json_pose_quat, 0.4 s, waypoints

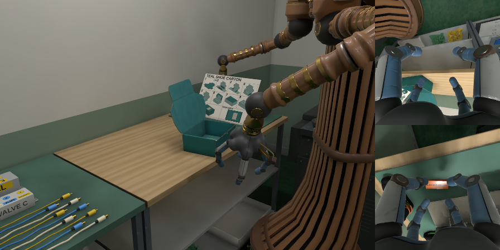R 461 -728 71, 0 1 -100, 3 100 1, 71, tips 0 -45 179, 45 0 179, 0 45 179, -45 0 179. L 422 466 130, 13 -37 -92, 11 93 -36, 109, tips 0 64 179, 64 0 179, 0 -64 179, -65 0 179. Base. Camera 516 1480 642, 9 -94 -33, -100 -9 -1
{"right": {"position": [0.461, -0.728, 0.071], "rotation": [0.002, -0.014, -1.000, -0.004], "gripper": 0.071, "thumb": [0.000, -0.045, 0.179], "index": [0.045, 0.000, 0.179], "middle": [0.000, 0.045, 0.179], "ring": [-0.045, 0.000, 0.179]}, "left": {"position": [0.422, 0.466, 0.130], "rotation": [0.076, 0.044, 0.979, -0.186], "gripper": 0.109, "thumb": [0.000, 0.064, 0.179], "index": [0.064, 0.000, 0.179], "middle": [0.000, -0.064, 0.179], "ring": [-0.065, 0.000, 0.179]}, "base": [0.000, 0.000, 0.000]}

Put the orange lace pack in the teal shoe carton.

{"right": {"position": [0.461, -0.728, 0.027], "rotation": [0.001, -0.015, -1.000, -0.001], "thumb": [0.000, -0.046, 0.179], "index": [0.044, 0.000, 0.179], "middle": [0.000, 0.044, 0.179], "ring": [-0.046, 0.000, 0.179]}, "left": {"rotation": [0.077, 0.042, 0.979, -0.186], "gripper": 0.110, "thumb": [0.000, 0.065, 0.179], "index": [0.065, 0.000, 0.179], "middle": [0.000, -0.065, 0.179]}}
